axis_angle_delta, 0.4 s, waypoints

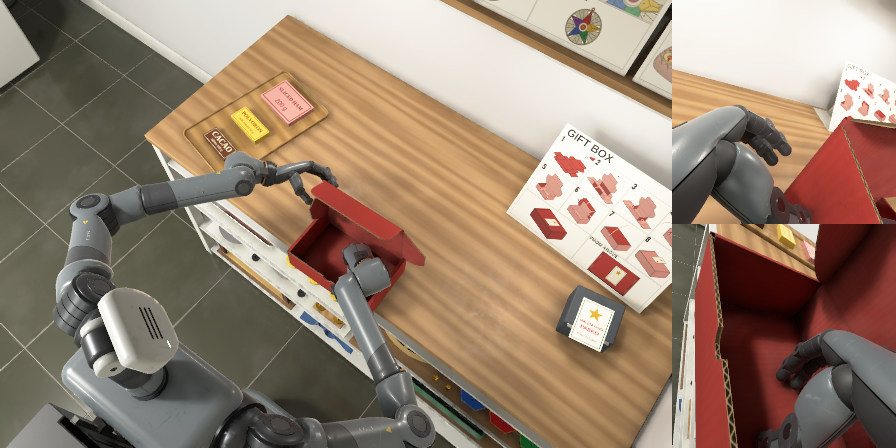R 564 -45 838, -2 2 -100, 67 75 0, 55, tips 17 9 123, 27 80 125, 6 82 124, -16 83 121. L 650 108 975, -2 -87 -50, -100 3 0, 56, tips 17 -9 124, 27 -82 125, 6 -82 124, -16 -82 121. Base. Camera 57 -406 2245, 37 30 -88, 58 -81 -3

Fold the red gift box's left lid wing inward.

right position: -0.3 -0.3 -1.7; rotation: 0.01 1.00 0.00 0.9; gripper: 5.3; thumb: 0.0 0.3 0.0; index: 0.0 0.1 0.0; middle: 0.0 0.0 0.1; ring: 0.0 0.0 0.0
left position: -0.4 -1.7 -0.4; rotation: -0.28 0.82 0.50 0.2; gripper: 3.7; thumb: 0.0 -1.1 0.0; index: -0.1 1.2 0.0; middle: 0.0 1.2 0.0; ring: 0.1 1.2 0.0
base: 0.0 0.0 0.0
